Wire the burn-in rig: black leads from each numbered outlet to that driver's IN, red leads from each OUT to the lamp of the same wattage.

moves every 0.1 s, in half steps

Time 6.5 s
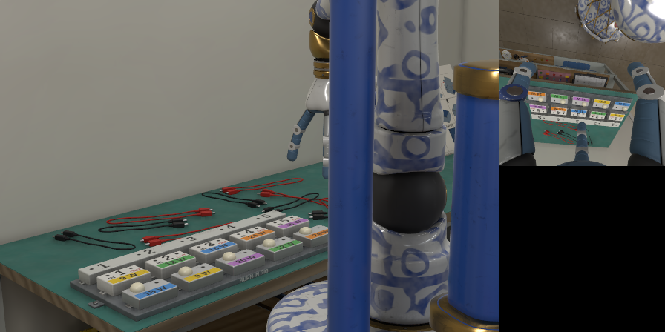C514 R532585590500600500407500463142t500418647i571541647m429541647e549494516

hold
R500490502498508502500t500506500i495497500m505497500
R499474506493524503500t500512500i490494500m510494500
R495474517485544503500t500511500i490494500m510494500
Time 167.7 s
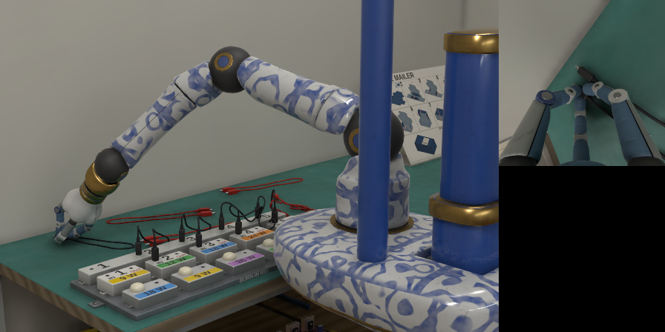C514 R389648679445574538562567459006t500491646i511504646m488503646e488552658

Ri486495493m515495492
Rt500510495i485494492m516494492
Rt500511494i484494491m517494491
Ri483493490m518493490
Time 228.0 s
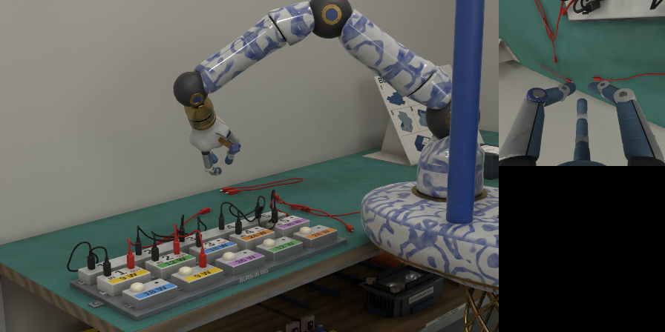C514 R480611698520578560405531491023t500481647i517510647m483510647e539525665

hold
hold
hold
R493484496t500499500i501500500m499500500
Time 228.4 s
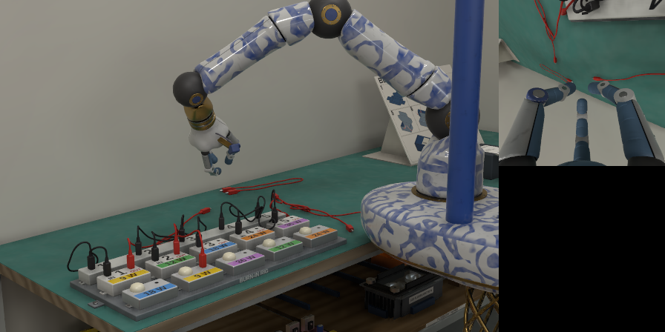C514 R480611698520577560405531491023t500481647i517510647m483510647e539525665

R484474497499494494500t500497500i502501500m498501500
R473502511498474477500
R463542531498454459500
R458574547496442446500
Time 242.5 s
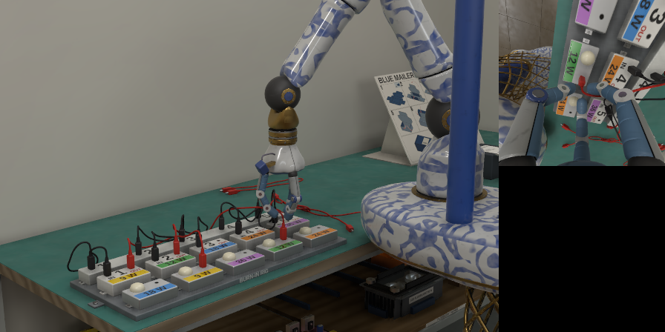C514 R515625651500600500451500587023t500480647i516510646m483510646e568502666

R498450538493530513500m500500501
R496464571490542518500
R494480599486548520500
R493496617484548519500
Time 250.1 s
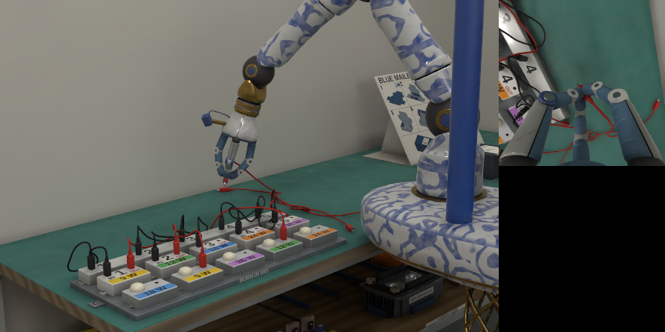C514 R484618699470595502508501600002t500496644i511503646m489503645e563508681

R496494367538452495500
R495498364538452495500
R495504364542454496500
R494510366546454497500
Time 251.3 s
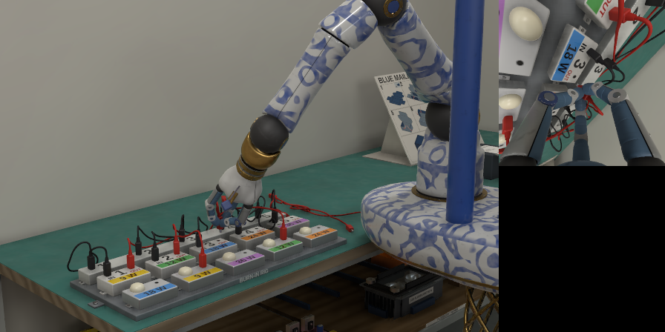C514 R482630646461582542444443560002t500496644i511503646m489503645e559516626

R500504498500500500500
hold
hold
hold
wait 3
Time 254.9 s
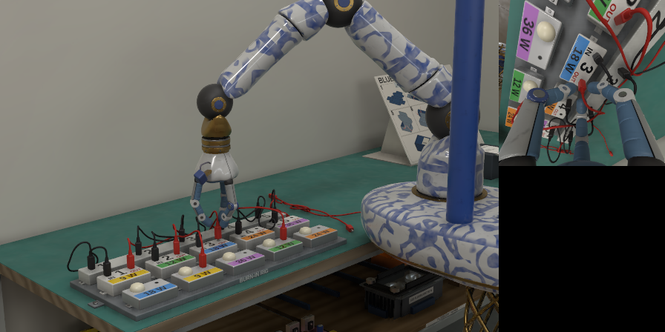C514 R480630648500600501433500575022t500482646i517509647m483509647e544519664

hold
hold
hold
R500504500t500505500i495497500m505497500
R500506498
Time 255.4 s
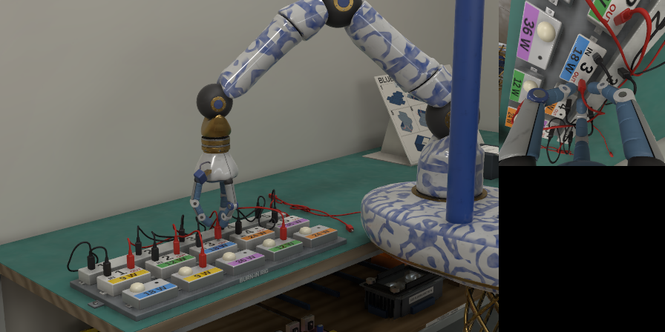C514 R480630649500600500433500575020t500483647i516509647m484509647e544520664

Rt500505500i495497500m505497500
Rt500505500i495497499m505497499
Rt500505500i495497499m505497499
Rt500505500i495497500m505497500
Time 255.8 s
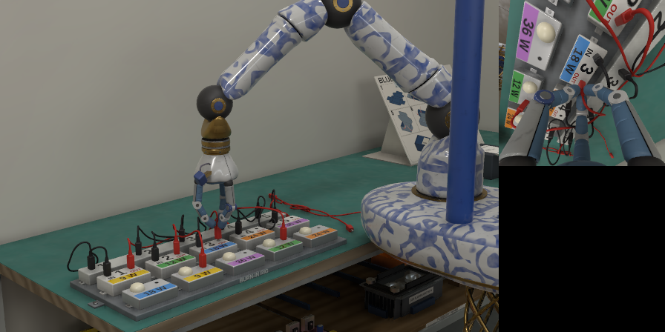C514 R480631648500600500433500575006t500489647i510506647m490505647e544520664

Rt500505500i496498500m502499500
Rt500501499i498499499
Rt500506496i491495494m509495494
R502502500t500512492i483490488m518490488
Rt500517490i478487484m523487484
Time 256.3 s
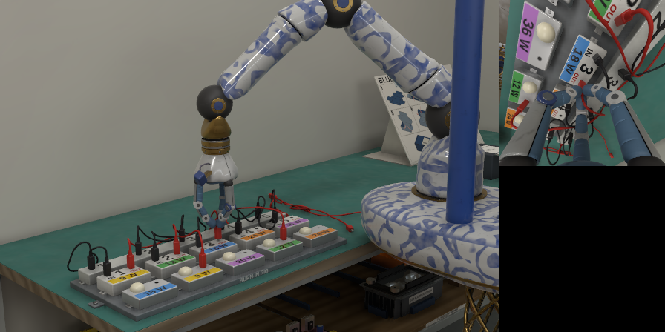C514 R480631648500600500433500575003t500492646i509505647m491504647e544520664

R502502498
R502504498
R502508498
R502512498
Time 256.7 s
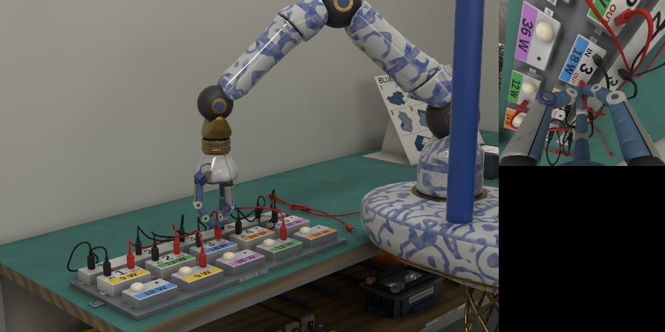C514 R480631648499600500433499575002t500493645i509505647m491505647e544520664

R502518498
R505524497
R505530497
R504528499
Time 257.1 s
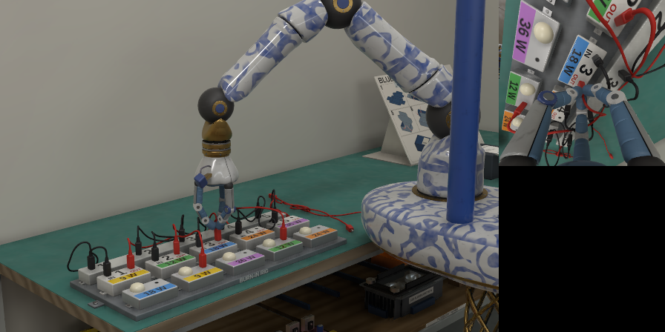C514 R480632648499600500433499575002t500493645i509504647m491505647e543520664

R504528499
hold
R504520499
R504512499
hold
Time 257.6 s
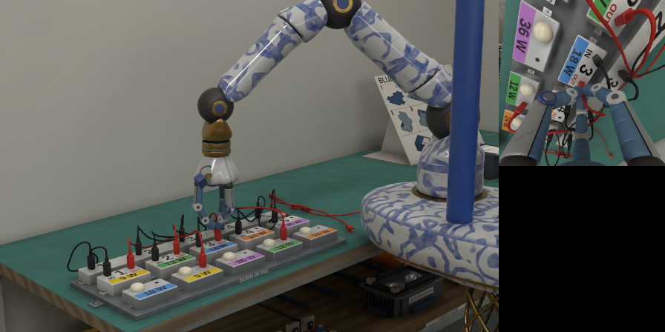C514 R480632648499600500433499575002t500493645i509504647m491505647e544520664

R504512499
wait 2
R502506500t500513492i480489486m520489486
R500500500t500503497i491495493m509495493
R500488500t500491500i503503498m497502498
R500476500t500488501i508505500m492505500
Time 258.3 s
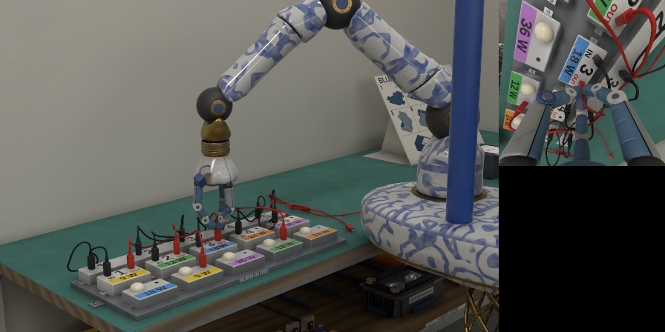C514 R480631648500600500433500575003t500491645i509504645m491504646e544520664

R500460500500498500500t500488502i509506501m490506501
R502452502502494500500t500493502m493505502
R501446515508474500500t500498501i503502501m497502501
R502446533515450499500
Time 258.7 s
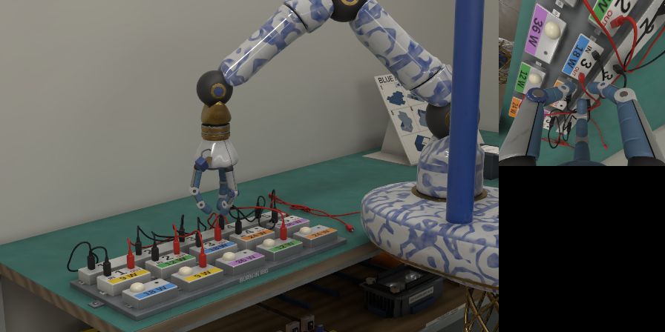C514 R480622649499600502428498569024t500480647i517510646m483510647e548516664

R502464560521428496500t500501499
R502484582525418495500
R502502600527414489500
R504510611527414485500
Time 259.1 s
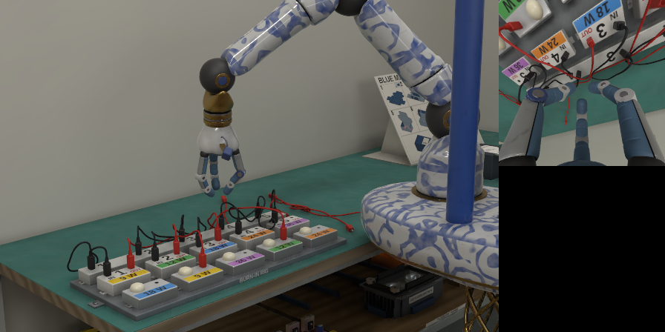C514 R480617666498598518402494518024t500481646i517510647m483510647e550514668

R505520617528416483500
R505524617528420481500e496510538
R505528619529424477500
R503532619528426473500
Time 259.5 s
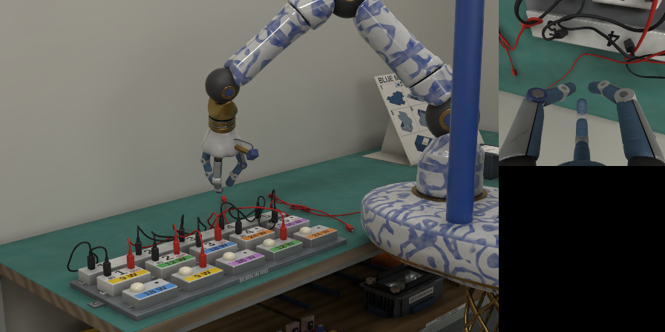C514 R481622691495593535409511459024t500481646i517510647m483510647e550516676

R503534619529428469500
R503534617529428469500
R505536617527430465500
R504538613528432463500
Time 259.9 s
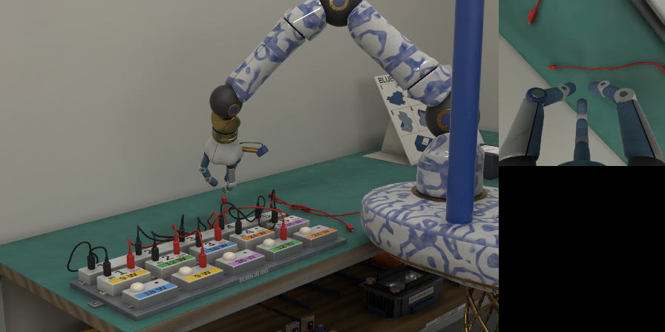C514 R481628717494586550448540425024t500481646i517510647m483510647e547521684

R502538604528440463500
R502536590525446466500
R501536578523454468500
R500534561518462473500
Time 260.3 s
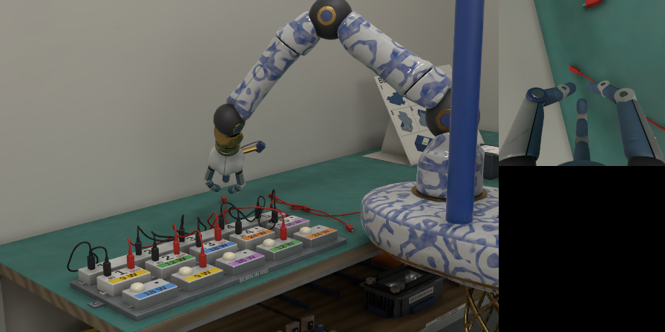C514 R481636737492578562493562422024t500481646i517510647m483510647e542529689

R500528543514474480500
R500520529508486489500
R497512514505494497500
R499506506
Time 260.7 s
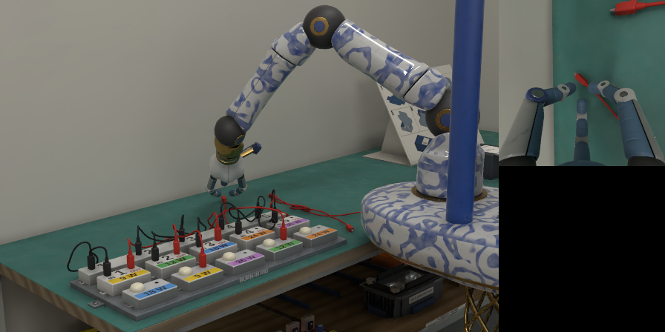C514 R481640744491574566510567426024t500481646i517510647m483510647e539533691

R500502502
R500500500500500500500
R500500500
hold
hold
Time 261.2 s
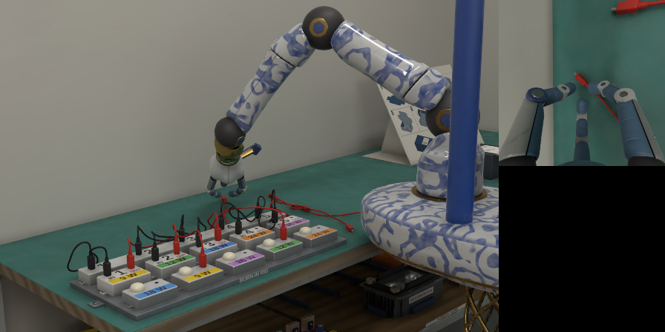C514 R481641744491574567510567427024t500481646i517510647m483510647e539534691

R500506522498498500500
R499514545498496500500
R498524542
R497528524
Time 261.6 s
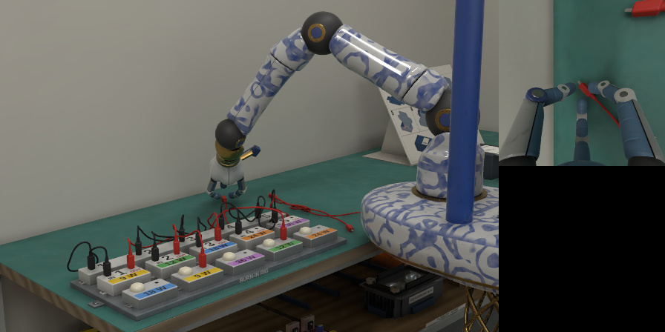C514 R480644751490575566511566426024t500481646i517510647m483510647e539537694

R500524510
R501518504
R500508500
Rm500501500
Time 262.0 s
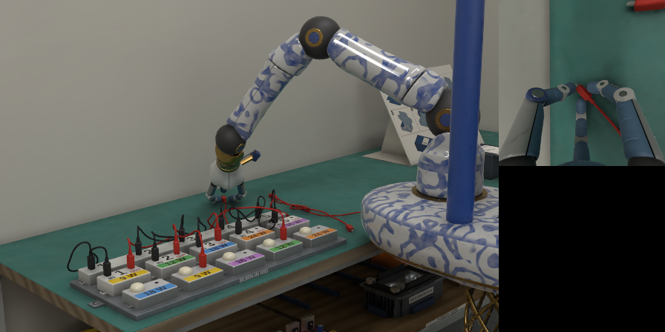C514 R480647752490575566511567426022t500481646i517508646m483508646e538539695

R500506502m500502500
hold
Rt500502501i497502501m502501501
R500506500t500504501i496500501m503500501
R500510500t500505500i496500501m503500501
Rt500506500i495500501m504500501
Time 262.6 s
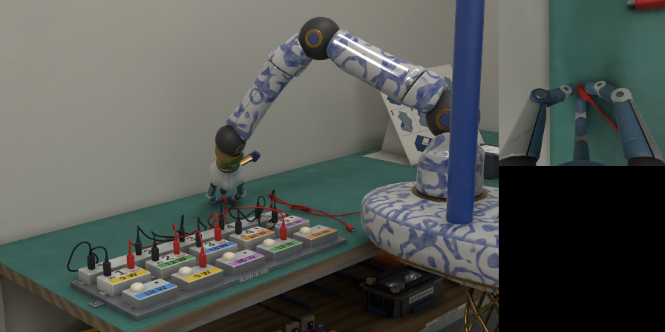C514 R480647752490575566511567426014t500484647i514505646m486505646e537540695

R502508500t500506500i495500501m504500501
Rt500505500i500503501m500503501
Rt500501499i498502500m502503500
Rt500508495i488497494m512497494
Rt500516490i479491487m521492487
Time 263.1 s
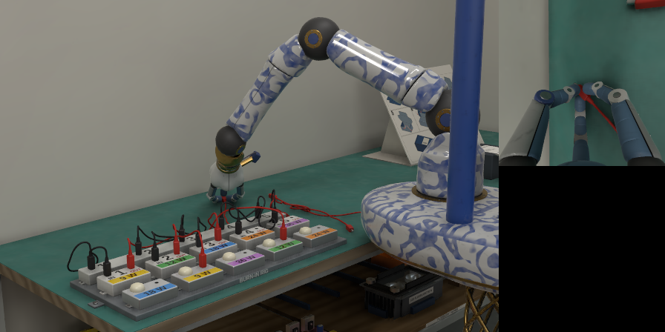C514 R480648752490574566511567426008t500489646i511503646m487504646e537540695

Rt500521488i473488481m527488482
Rt500519488
Rt500517490m526489482
hold
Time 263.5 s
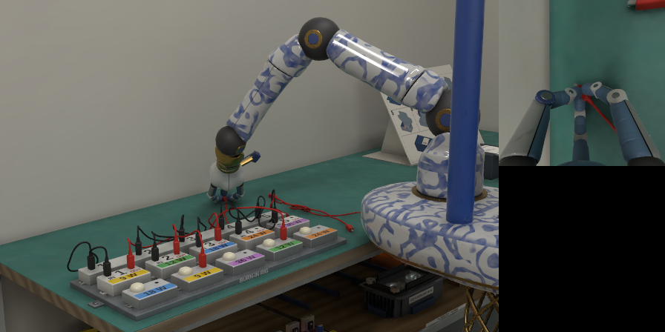C514 R480648752490574566511567427004t500493644i510502645m488503645e537540695

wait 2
Rt500515491i473490481m527490482
R500502498
R500494498
R500484498
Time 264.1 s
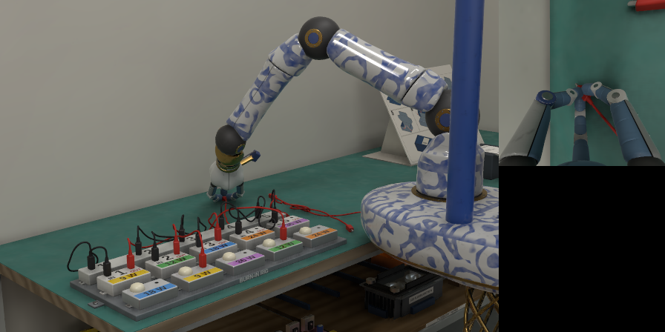C514 R480647752490574566511567426002t500495643i510502646m489503645e538539695

R500474498500500502500t500512493i472490480m527490481
R500462492498506510500
R498454479494516521500
R495446456490524531500t500511494m528490480
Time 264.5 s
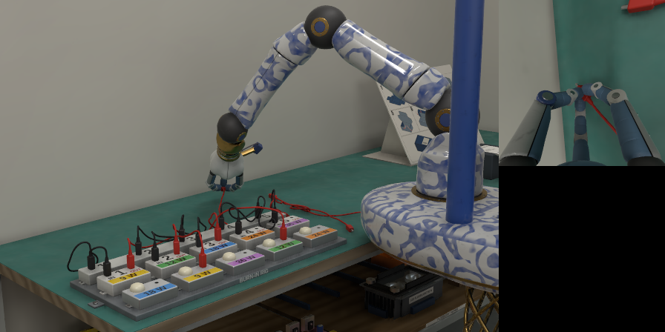C514 R480638749487575565498565424002t500495643i510502646m489503645e541533693

R489446433489530536500
R486450409486532538500t500510494i471490479
R483456391484534540500e521456457
R481462382484534540500
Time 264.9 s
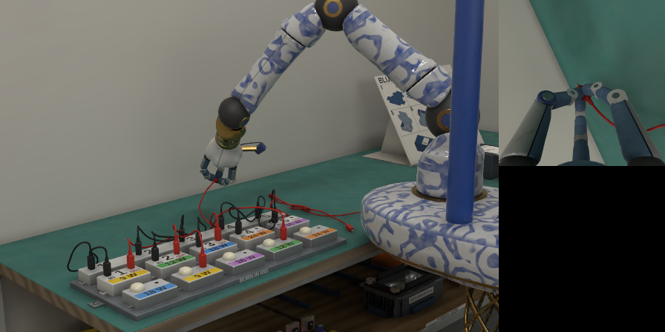C514 R477628729480577560463551423002t500495643i510503646m489503645e545523685

R482468378482534539500i471491479m529491480
R482474378482534537500
R482476376483532535500
R480480376481530533500
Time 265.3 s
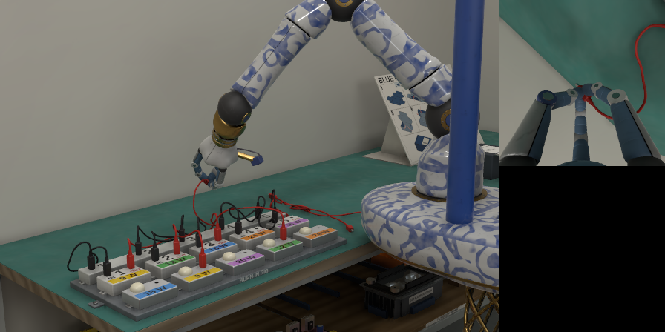C514 R473623706474578557437530429002t500495643i510503646m489504645e548517674

R480482378480530531500t500509495i471492479m528492480
R482486378480532531500
R482486376480530531500
R480488374480530531500t500508496m529491480
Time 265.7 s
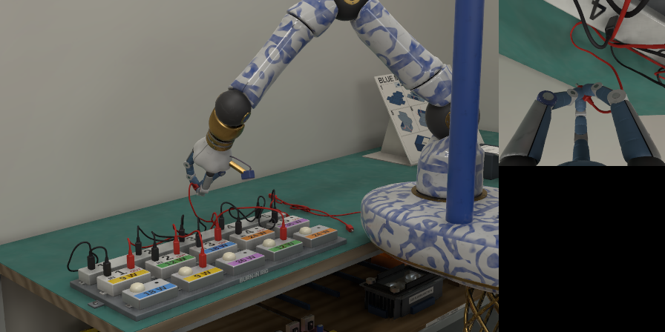C514 R469619675467579551416500445002t500495643i510503646m489504645e548516663

R480490376480530529500
R480494378478530528500
R482496376478530528500
R484496378478530528500
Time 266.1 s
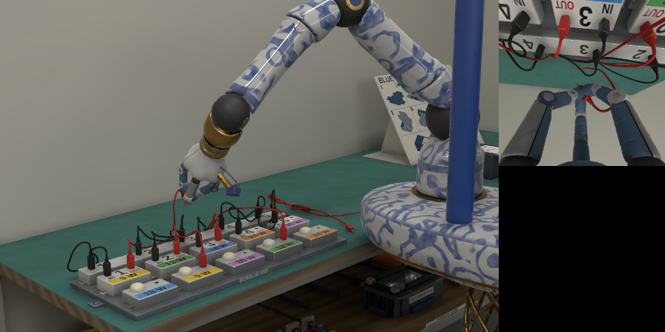C514 R465618649462579547409475467002t500495644i510503646m489504645e546518652

R482500378476530528500t500507496i470492478m529492479
R480502376474530529500
R482506378474530529500
R482510378472532529500t500506497m530492479e487538444
